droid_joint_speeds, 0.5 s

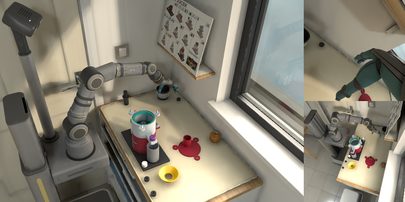R joints -5 19 5 88 -21 38 32, 586 61 195, 1 0 -100, 98 -17 1, 81, tips 13 -10 103, 18 89 104, 3 89 105. Torso joints 495. Base. Camera -61 -1083 1177, 34 71 -62, 90 -44 0

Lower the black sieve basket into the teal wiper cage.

[-0.38, 0.62, -0.01, -0.64, -0.20, 0.05, 0.25, 0.00, 0.000, 0.000, 0.000, 0.000, 0.000, 0.000, 0.000, 0.000, 0.000, 0.000, 0.000, 0.000, 0.000]
